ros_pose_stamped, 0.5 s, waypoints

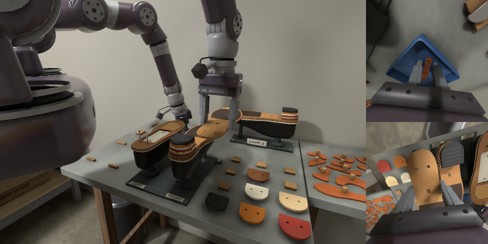R 433 -99 198, -1 1 -100, -47 88 1, 65. L 545 223 19, 22 -10 -97, 39 92 0, 26. Base. Camera 107 -452 359, 50 80 -32, 85 -53 -1
right_pose: {position: {x: 0.4328, y: -0.0988, z: 0.1979}, orientation: {x: 0.244, y: -0.970, z: -0.005, w: 0.006}}
right_gripper: {position: 0.0645}
left_pose: {position: {x: 0.5445, y: 0.2228, z: 0.0191}, orientation: {x: 0.196, y: 0.973, z: -0.026, w: 0.121}}
left_gripper: {position: 0.0257}
base: {forward: 0.0000, left: 0.0000, turn_left: 0.000}

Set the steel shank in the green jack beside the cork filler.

right_pose: {position: {x: 0.4327, y: -0.0990, z: 0.1984}, orientation: {x: 0.243, y: -0.970, z: -0.003, w: 0.004}}
right_gripper: {position: 0.0548}
left_pose: {position: {x: 0.5428, y: 0.2329, z: 0.0738}, orientation: {x: 0.192, y: 0.974, z: -0.028, w: 0.120}}
base: {forward: 0.0001, left: 0.0002, turn_left: -0.001}
